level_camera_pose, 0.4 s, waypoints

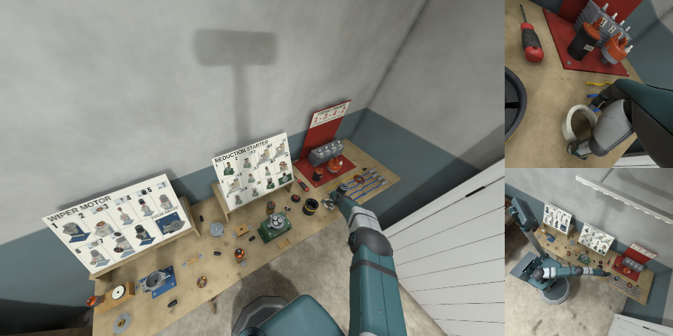R 476 931 500, 0 100 0, 42 0 91, 41, tips 15 8 124, 15 84 125, 6 44 66. Base. Head 62 50. Camera 961, 0 77 64, 100 0 0
R619733375500600500542500591041t500500500i500500500m500500500 B500500500 E500500

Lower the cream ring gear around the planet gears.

R619722375500600500543500591026t501514499i501486499m500501497
